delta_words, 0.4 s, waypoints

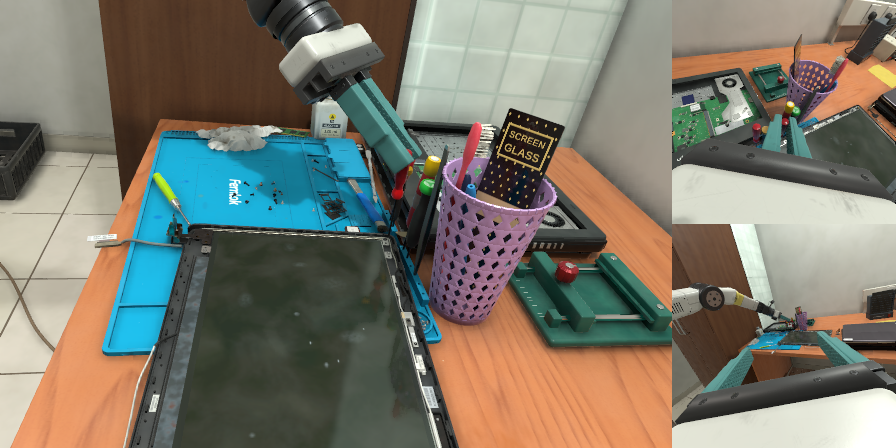R -540 87 95, 83 7 55, 55 -1 -84, 110. L 96 223 494, 68 61 -41, -52 0 -86, 11. Camera 343, 6 54 84, 99 -12 0

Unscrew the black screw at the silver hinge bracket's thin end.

R right 0 tipaway 0 L left 3 down 5 away 1 close 11
